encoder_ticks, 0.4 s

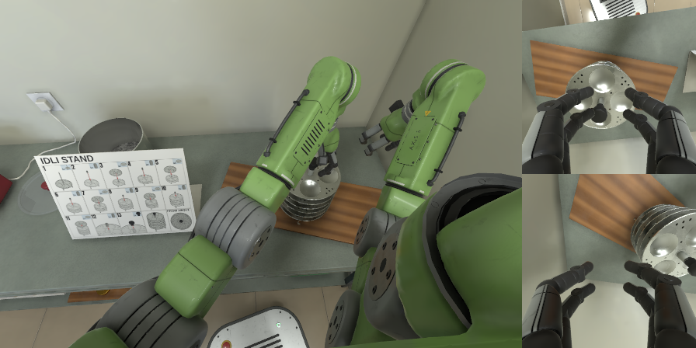R joints 46 -13 83 58 129 153 -12, 432 -485 289, 30 -1 -95, 2 100 0, 44, tips 18 -30 147, 18 30 146, -18 30 146, -18 -30 146. L joints -54 45 38 29 119 148 60, 428 -274 283, -1 1 -100, 40 92 1, 44, tips 18 30 147, 18 -30 147, -18 -30 147, -18 30 146. Torso joints 773. Base. Camera 101 -27 808, 54 -18 -82, -32 -95 0
2569,1899,2991,2713,3513,3792,1910,44,18,-30,147,18,30,146,-18,30,146,-18,-30,146,1436,2558,2482,2379,3407,3733,2731,44,18,30,147,18,-30,147,-18,-30,147,-18,30,146,773,0,0,2048

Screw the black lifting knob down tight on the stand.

2569,1897,2992,2713,3514,3790,1912,43,18,-29,147,18,29,146,-18,30,146,-18,-29,146,1442,2725,2256,2401,3485,3637,2999,44,18,30,147,18,-30,147,-18,-30,147,-18,30,146,773,0,0,2048
